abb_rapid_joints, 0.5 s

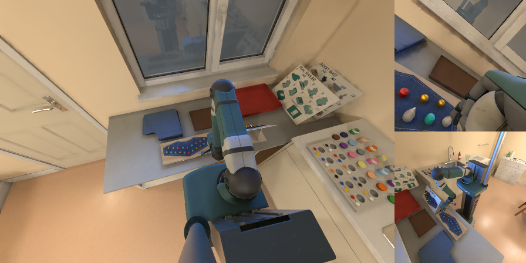R joints 3 72 139 -84 7, 414 1 60, 28 6 -96, 95 -14 27, 0, tips 21 44 80, 17 48 124, 6 43 74. Torso joints 778. Base. Camera 6 161 933, 50 -9 -86, -19 -98 0
MoveAbsJ [2.9,71.8,138.8,-83.6,6.9], vmax, fine, tool0;
g_MoveTo 0.0;
Set_thumb [20.9,44.4,80.5];
Set_index [17.2,47.6,124.5];
Set_middle [6.1,43.4,74.2];
Set_torso [778.0];
Set_base [0.0,0.0,0.0];

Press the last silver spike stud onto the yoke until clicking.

MoveAbsJ [2.8,70.0,140.1,-83.0,6.9], vmax, fine, tool0;
Set_thumb [21.7,44.8,80.4];
Set_index [17.3,48.3,124.3];
Set_middle [6.1,43.2,75.0];
